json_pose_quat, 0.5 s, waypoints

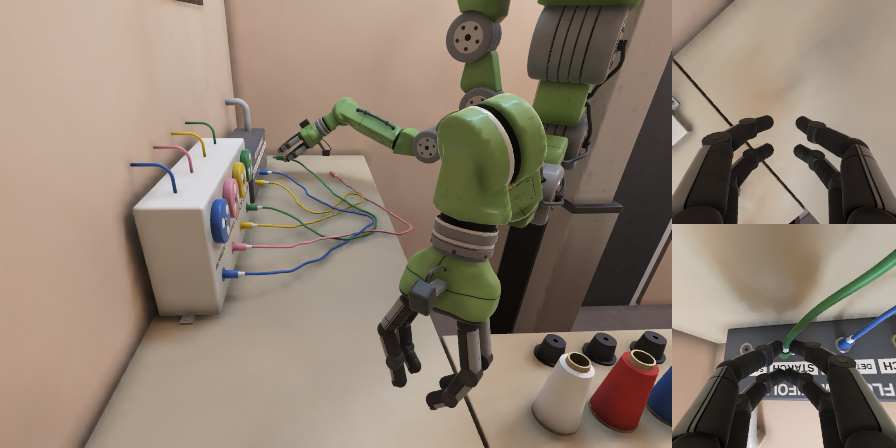R 578 -450 85, 80 -12 -58, 15 99 0, 3, tips 18 -7 147, 18 12 147, -18 6 146, -18 -5 146. L 380 543 137, 16 20 -97, 73 -68 -1, 24, tips 18 20 146, 18 -20 147, -18 -20 147, -18 20 146. Base. Camera 505 818 474, -8 -88 -47, -100 8 2
{"right": {"position": [0.578, -0.450, 0.085], "rotation": [0.455, 0.068, 0.887, -0.035], "gripper": 0.003, "thumb": [0.018, -0.007, 0.147], "index": [0.018, 0.012, 0.147], "middle": [-0.018, 0.006, 0.146], "ring": [-0.018, -0.005, 0.146]}, "left": {"position": [0.380, 0.543, 0.137], "rotation": [0.057, -0.909, -0.397, -0.115], "gripper": 0.024, "thumb": [0.018, 0.020, 0.146], "index": [0.018, -0.020, 0.147], "middle": [-0.018, -0.020, 0.147], "ring": [-0.018, 0.020, 0.146]}, "base": [0.000, 0.000, 0.000]}

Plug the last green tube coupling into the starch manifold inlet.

{"right": {"position": [0.596, -0.451, 0.066], "rotation": [0.456, 0.007, 0.890, -0.004], "gripper": 0.000, "thumb": [0.018, 0.004, 0.141], "index": [0.018, -0.006, 0.139], "middle": [-0.018, -0.008, 0.139], "ring": [-0.018, 0.008, 0.139]}, "left": {"position": [0.381, 0.543, 0.137], "thumb": [0.018, 0.020, 0.147], "ring": [-0.018, 0.020, 0.147]}}
